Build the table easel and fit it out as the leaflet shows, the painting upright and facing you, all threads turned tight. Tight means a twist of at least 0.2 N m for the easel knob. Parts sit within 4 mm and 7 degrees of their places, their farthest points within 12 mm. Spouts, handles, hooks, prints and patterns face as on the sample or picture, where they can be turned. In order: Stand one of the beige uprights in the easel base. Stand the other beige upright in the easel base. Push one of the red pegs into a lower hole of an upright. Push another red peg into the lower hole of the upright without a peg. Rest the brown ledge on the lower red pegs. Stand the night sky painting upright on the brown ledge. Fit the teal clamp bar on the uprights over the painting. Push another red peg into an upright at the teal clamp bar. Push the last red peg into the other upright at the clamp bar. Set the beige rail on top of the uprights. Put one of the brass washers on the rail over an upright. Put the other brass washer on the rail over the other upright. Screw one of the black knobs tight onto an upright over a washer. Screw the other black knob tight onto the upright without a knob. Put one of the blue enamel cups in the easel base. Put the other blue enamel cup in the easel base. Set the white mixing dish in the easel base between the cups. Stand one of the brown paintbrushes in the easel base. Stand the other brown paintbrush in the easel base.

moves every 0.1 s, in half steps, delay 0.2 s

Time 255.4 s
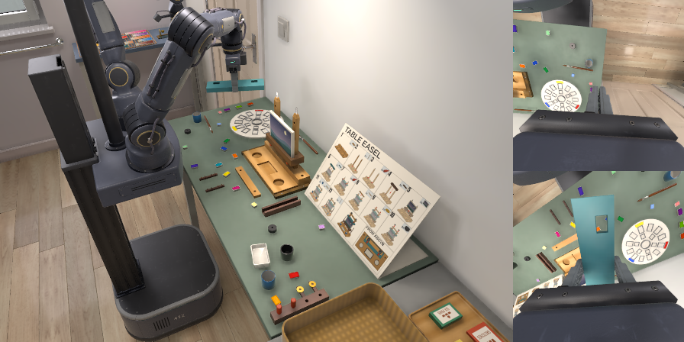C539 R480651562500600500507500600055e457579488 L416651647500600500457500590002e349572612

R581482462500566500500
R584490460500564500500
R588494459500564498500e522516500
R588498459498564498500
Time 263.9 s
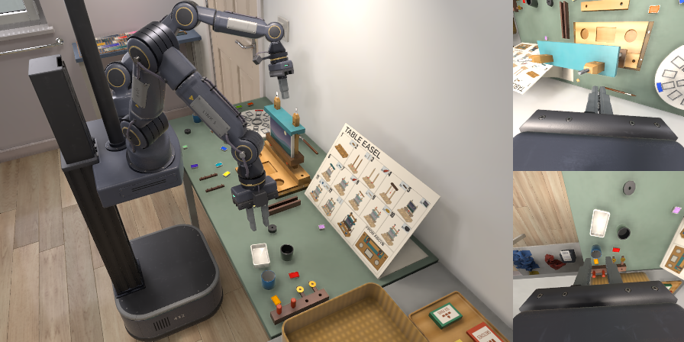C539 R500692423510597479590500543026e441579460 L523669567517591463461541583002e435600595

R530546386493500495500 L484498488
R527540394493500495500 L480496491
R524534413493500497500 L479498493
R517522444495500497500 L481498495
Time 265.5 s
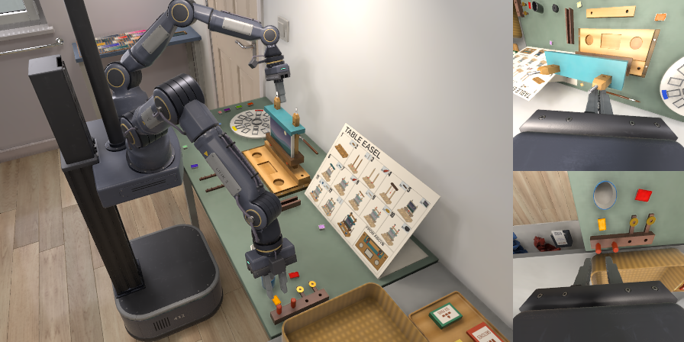C539 R509708386513595473590500543026e455602442 L519670562518591462461542582002e433596594

hold
hold
R498508500
R498522500
R498538498498502500500
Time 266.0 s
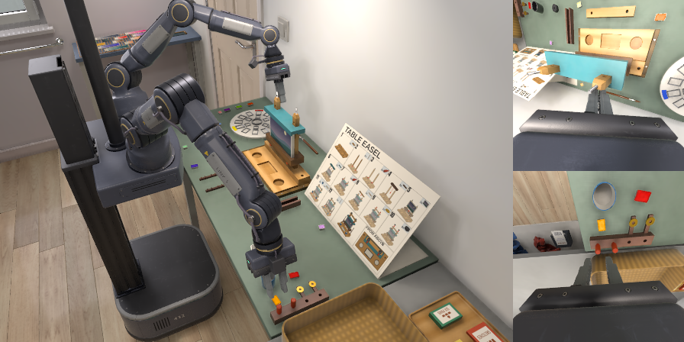C539 R510708386513595473590500543026e455602442 L519670562518591462461542582002e433596594

R499548496e516534485
R499548496
R497540496
R500528498
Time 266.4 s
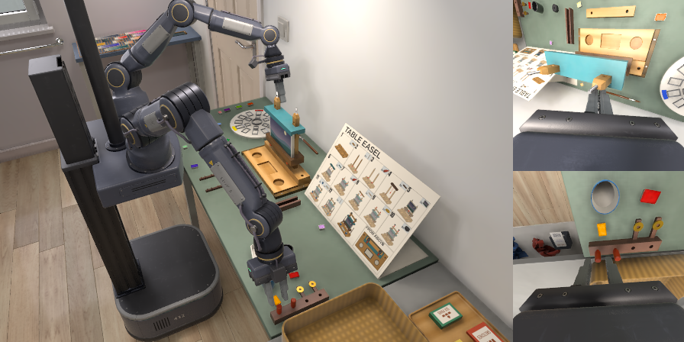C539 R510717386513595472590501543026e458606440 L519670562518591462461542582002e433596594

R500518498
R498508500
hold
hold
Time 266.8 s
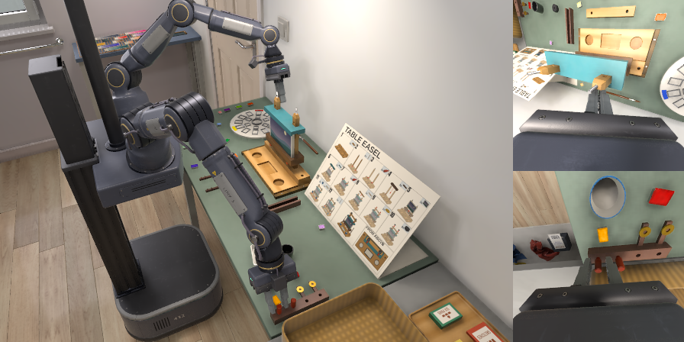C539 R510723385513595472590500543026e460611438 L519670562518591462461542582002e433596594

R498498500500500500474
hold
hold
hold
hold
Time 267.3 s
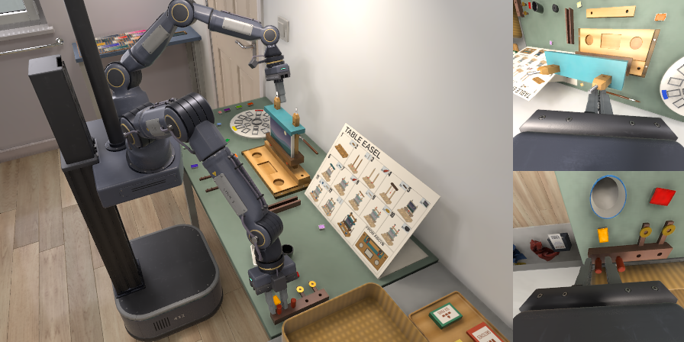C539 R510723385513595472590501543017e460612438 L519670562518591462461542582002e433596594

hold
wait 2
R496480503
R496464503
R500448510500500498500
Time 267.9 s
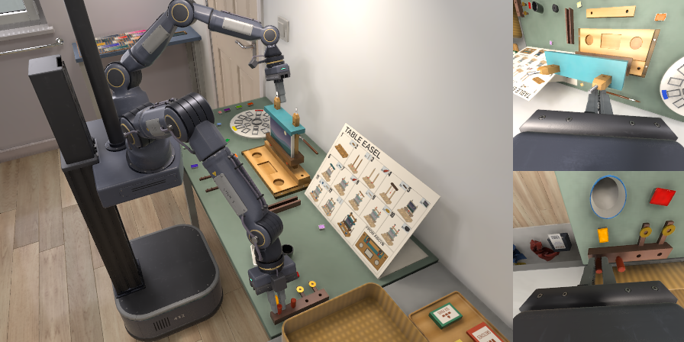C539 R510722385513595472590501543012e460611438 L519670562518591462461542582002e433596594

R502446526502500498500
R508460558501502496500
R513482589503502495500
R517494613505504493500
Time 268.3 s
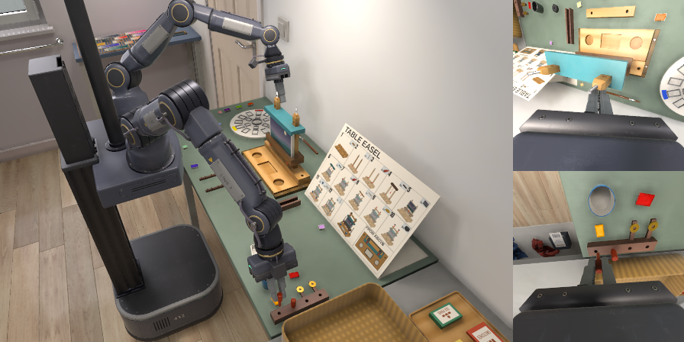C539 R511713389514595472590499543012e457605441 L519670562518591462461542582002e433596594

R517492625506506489500
R512486630510508484500
R506480631515510479500
R501472630520514474500
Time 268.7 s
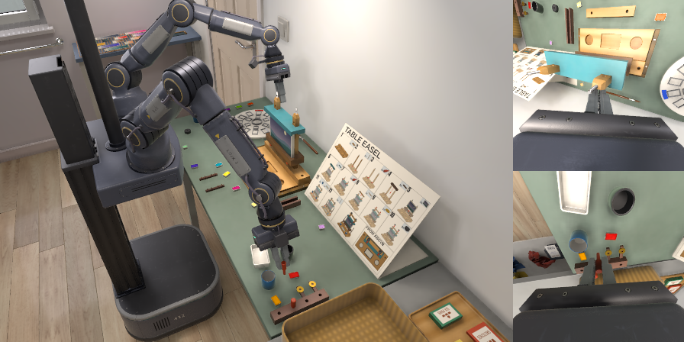C539 R514711417521595476592489538012e459593455 L519670562518591462461542582002e433596594

R498462632523518470500
R495456631527520467500
R493454627531522466500
R493454627535522468500
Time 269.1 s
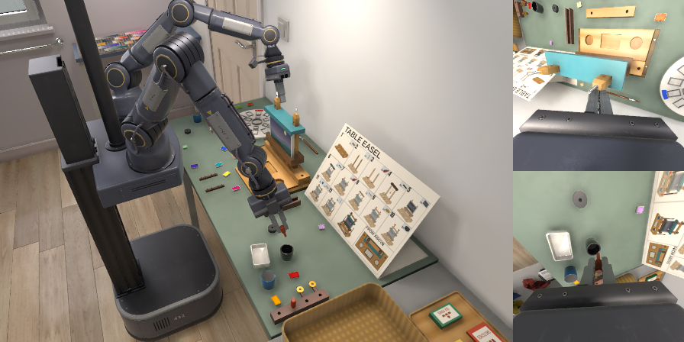C539 R514703445539591487591465523012e451583463 L519670562518591462461542582002e433596594

R491452629538522471500
R491452627538522475500
R491452629541524477500e469480519
R489452630541522479500e477484520
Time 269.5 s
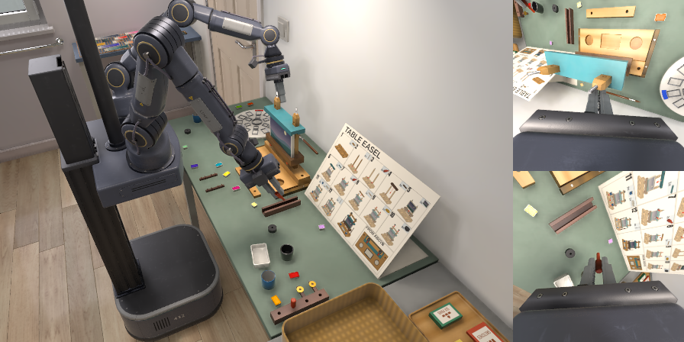C539 R513694471556583503583444495012e441577466 L519670562518591462461542582002e433596594

R490450633543522481500
R489450630544522483500
R489452626544520485500
R485452628548520486500
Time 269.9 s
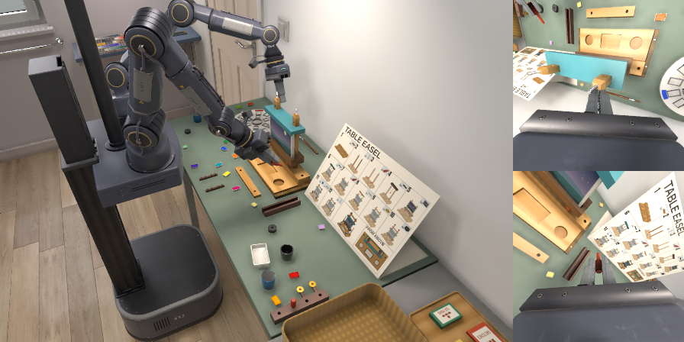C539 R511684499569571516571440463012e437574470 L519670562518591462461542582002e433596594

R481454631553522487500
R476464622553522489500
R468474613557520490500
R462484602560518492500
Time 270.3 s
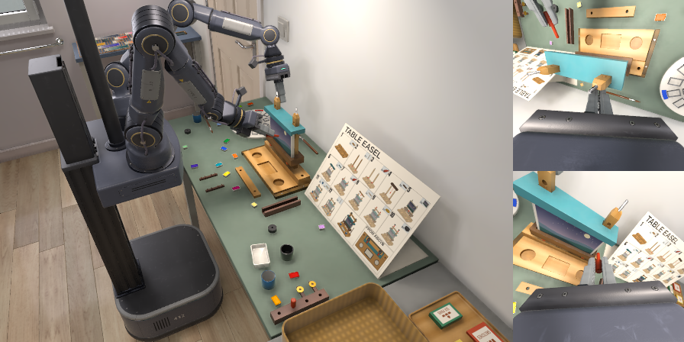C539 R508675522577558526559451436012e439574472 L519670562518591462461542582002e433596594

R463490593560516492500
R466492587556514493500
R470492578552512493500
R494492560536508496500
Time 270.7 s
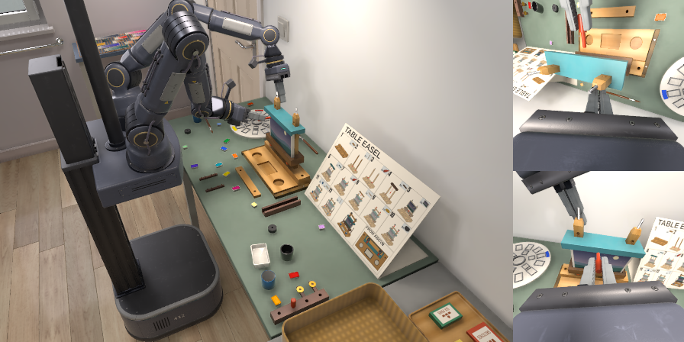C539 R499673545584539538546485413012e461583484 L519670562518591462461542582002e433596594

R517494542520504497500
R526496524
R520500513502500500500
R513498508
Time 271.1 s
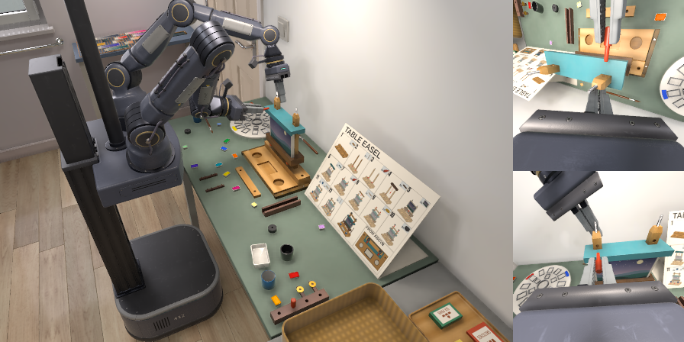C539 R501672555586530540542500409012e470589491 L519670562518591462461542582002e433596594

R507498505
hold
R498498500
R498498500
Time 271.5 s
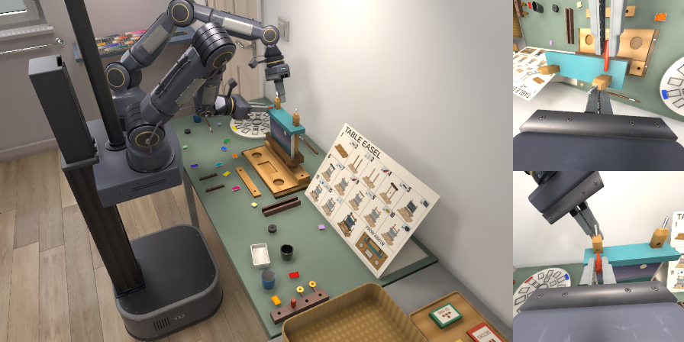C539 R504672556586530541543500410012e471590491 L519670562518591462461542582002e433596594

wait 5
R500498502
R503498504500500498500
R507498503
R507498505
R507498505
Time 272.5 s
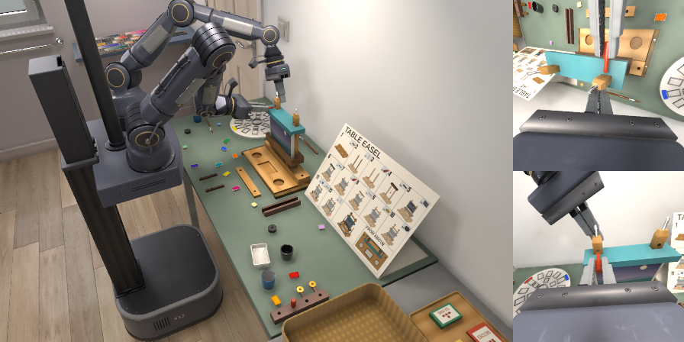C539 R504672556586530540543500409012e471590491 L519670562518591462461542582002e433596594

R507498505
R507498505
R507498505
R509498505
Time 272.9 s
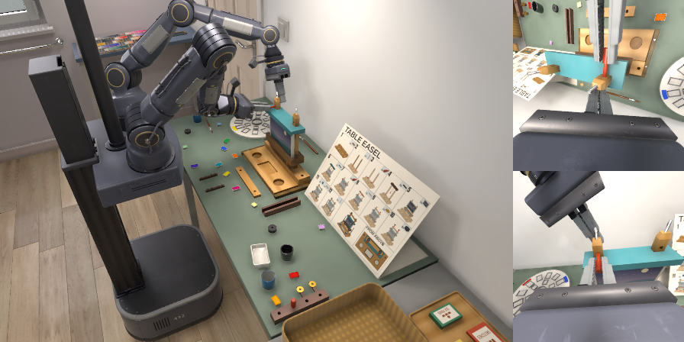C539 R506671557586530541543500410012e471590491 L519670562518591462461542582002e433596594

R509498505
R507498505
R505498505
R507498505
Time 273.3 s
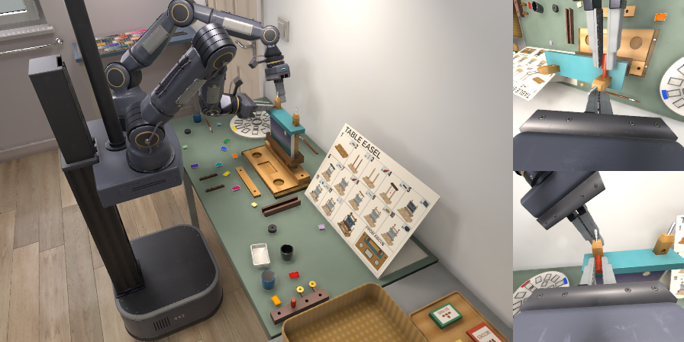C539 R509671558586530540543500409012e471591491 L519670562518591462461542582002e433596594

R507498505
R507500505
R507500505
R507498505
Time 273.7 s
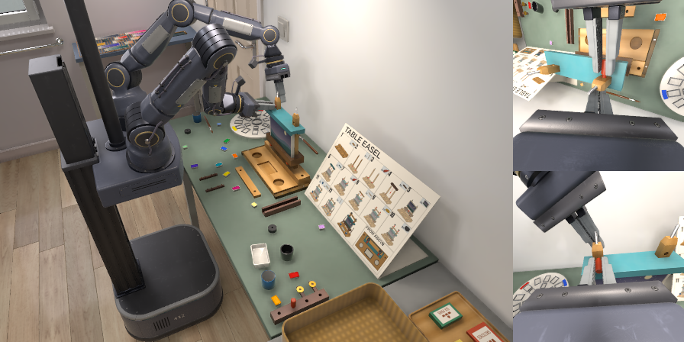C539 R511671559587530540542500409012e472591491 L519670562518591462461542582002e433596594

R507498505
R509498505
R511498506
R511498506
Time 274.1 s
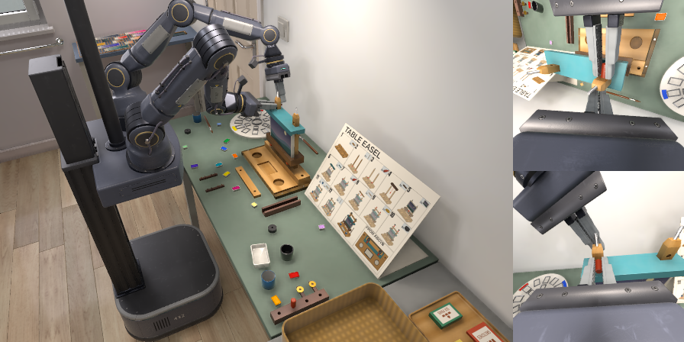C539 R512671560586530541543500410012e471591491 L519670562519591462461542582002e433596594

R511498506
R498498500500500500500 L498498500500500500500
hold
R498498500502500498500
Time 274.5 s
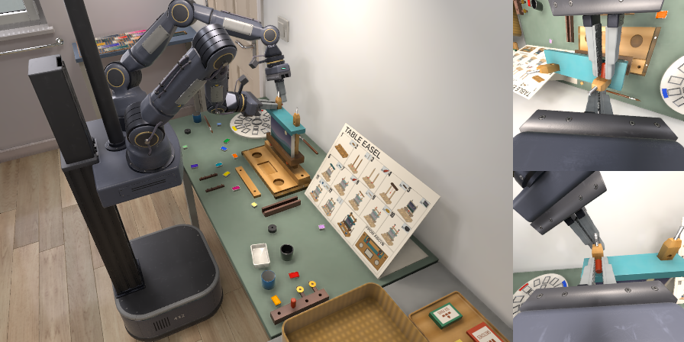C539 R512671560586531541543500410012e471591491 L520670563519591462461542582002e433596594

hold
hold
hold
R498498502500500500513
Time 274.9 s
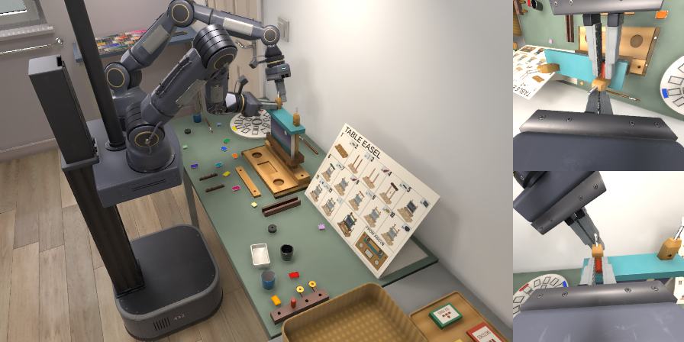C539 R512671560586530541543500410012e472591491 L520670563519591462461542582002e433596593

hold
R500500502500500498500
hold
R498498500
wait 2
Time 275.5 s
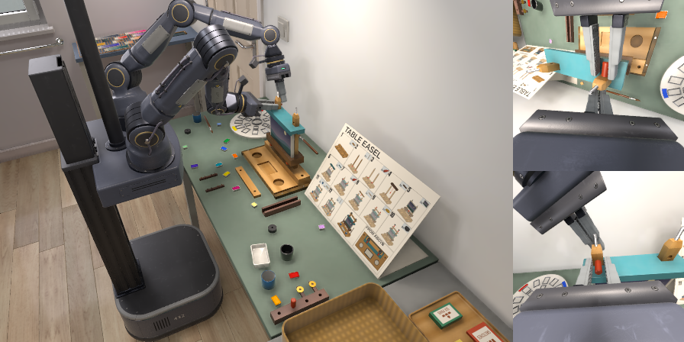C539 R513672560586530541543500410025e472591491 L520670563519591462461542582002e433596593

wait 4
R498500498
hold
hold
R494498499 L498498502
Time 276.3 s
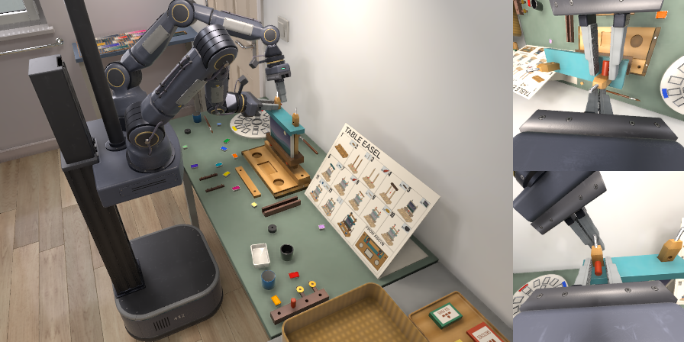C539 R513671560586529541543500410025e472591491 L520670563519591462461542582002e433596593

R483494495 L512498508
R467488487 L524500512498498500500
R454484481498498502500 L531500513495488507500
R449484472497496507500 L528498512492476515500
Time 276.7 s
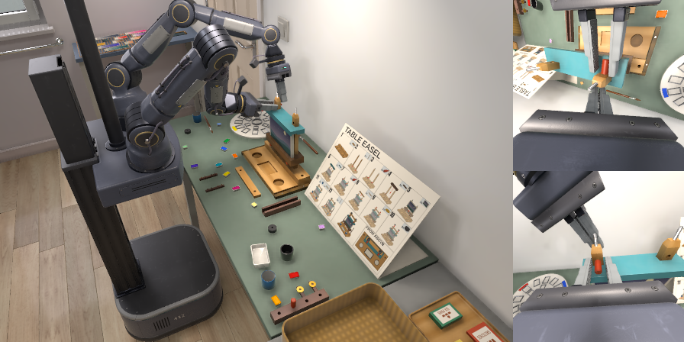C539 R511671559586529541543500410025e471591491 L521670563519591462461542582002e434597594

R465502451489488518500 L519498505488464522500
R490526429481480530500 L505498495484456527500
R506542404475476535500 L500498488483452531500
R508550389473476535500 L500498488483452531500
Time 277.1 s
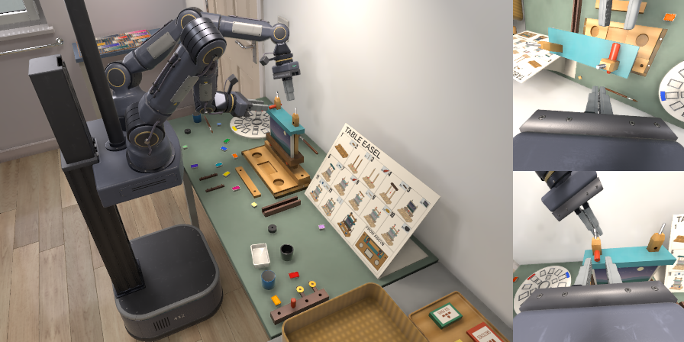C539 R503670553583536543546499411025e463584484 L527670565516590460445542572002e440606593

R507548393475478533500 L502498489484456527500
R507542408478480528500 L502498489485462521500
R505536418480482526500 L504498487485468519500
R503532422479486522500 L505498483485470517500
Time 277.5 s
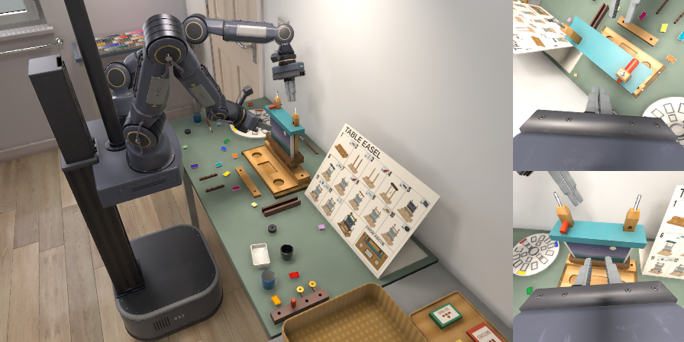C539 R505680529561564547563497422025e443578465 L528669562511587453414533540002e443611592

R504530426481488517500 L507498479486474512500
R504528428483488517500 L507496479488474512500
R505530420481486519500 L510498472484470513500
R508538401475482522500 L519496456476462516500
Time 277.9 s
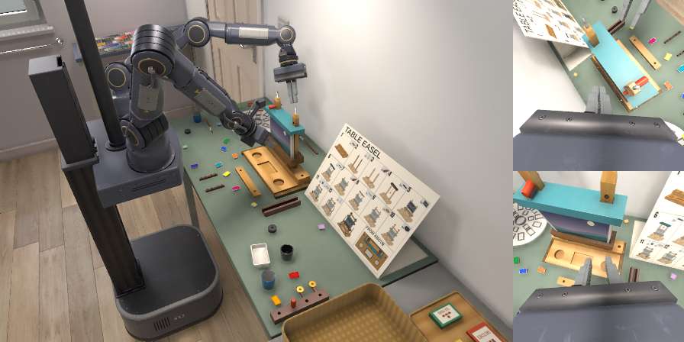C539 R507686515547577543570497429025e441581457 L530669559512584447406526520002e444613592

R510546381468478528500 L529496442470454517500
R510548368464476528500 L535496431468452515500
R510546367462474527500e535536478 L535496429470454513500
R510542367461476523500e537538482 L528498439473462511500
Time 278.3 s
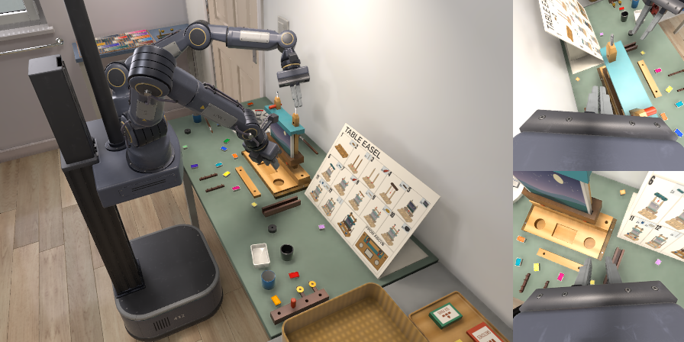C539 R510696491525592530581497441025e444590445 L535669548520575437402514485002e446616590

R510536367461478521500e536536488 L517496455481472505500
R510530367461478519500e535534492 L501496469488482502500
R512522364462478516500e533534492 L489496482494490501500
R511516360462478514500e529530493 L482496487
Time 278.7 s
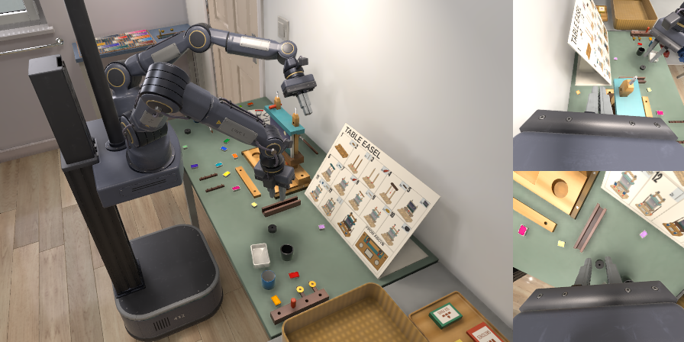C539 R513705462506600507590497457025e451598442 L541669536532565431409502459002e445615587

R511510362464480512500e526528496 L478498489
R511502360463480510500e523528494 L478498491
R511498360463480510500e519528493 L479500493500500500500
R511496360465480508500e519528493 L483496495
